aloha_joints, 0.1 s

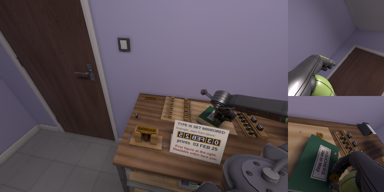R joints 74 107 -94 108 -128 80 -71, 242 -647 71, 0 1 -100, -15 -99 -1, 15, tips 14 31 124, 23 61 125, 5 62 124, -10 40 62, -21 39 56. L joints 20 37 58 140 69 -71 78, 340 378 493, 75 -65 12, -57 -73 -38, 96, tips 15 12 123, 21 -106 124, 4 -106 125, -13 -107 122, -28 -104 102. Torso joints 439. Base. Head -33 36. Camera 93 -48 574, 68 -44 -59, -54 -84 0
[0.346, 0.646, 1.012, 2.450, 1.209, -1.233, 1.358, 1.00, 0.015, 0.012, 0.123, 0.021, -0.106, 0.124, 0.004, -0.106, 0.125, -0.013, -0.107, 0.122, -0.028, -0.104, 0.102, 1.295, 1.867, -1.641, 1.884, -2.236, 1.401, -1.231, 0.16, 0.014, 0.031, 0.124, 0.023, 0.061, 0.125, 0.005, 0.062, 0.124, -0.010, 0.040, 0.062, -0.021, 0.039, 0.056, 0.439, 0.000, 0.000, 0.000, -0.575, 0.628]

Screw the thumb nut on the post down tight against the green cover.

[0.347, 0.647, 1.011, 2.450, 1.209, -1.234, 1.359, 1.00, 0.015, 0.012, 0.123, 0.021, -0.106, 0.124, 0.004, -0.106, 0.125, -0.013, -0.107, 0.122, -0.028, -0.104, 0.102, 1.295, 1.713, -1.598, 1.718, -2.086, 1.685, -0.883, 0.00, 0.019, 0.058, 0.113, 0.021, 0.049, 0.121, 0.005, 0.047, 0.118, -0.010, 0.040, 0.060, -0.021, 0.039, 0.054, 0.439, 0.000, 0.000, 0.000, -0.572, 0.627]
